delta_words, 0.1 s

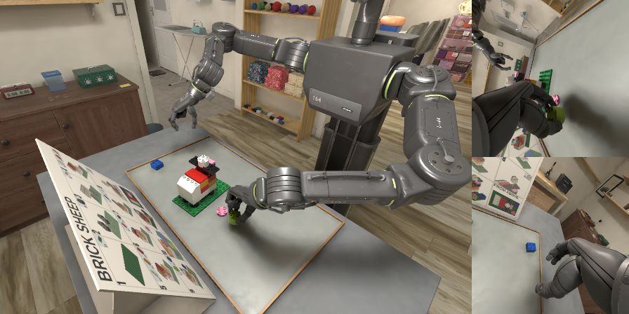R -173 396 726, 0 100 0, -98 0 -18, 44, tips 13 11 104, 20 67 105, 5 68 105, -8 34 55, -18 33 50. L 6 481 406, -41 90 -14, 32 -1 -95, 25, tips 13 -20 104, 20 -57 106, 5 -58 105, -8 -34 51, -18 -33 46. Base. Camera 535, 1 59 81, 100 -1 0

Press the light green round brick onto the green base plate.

R right 0t500500500i500500500m500500500r500500499l500500500 L right 9 up 1 away 63 tipaway 1 cw 13 close 15t502478493i499513496m500511496r500500498l500500498 B500500500
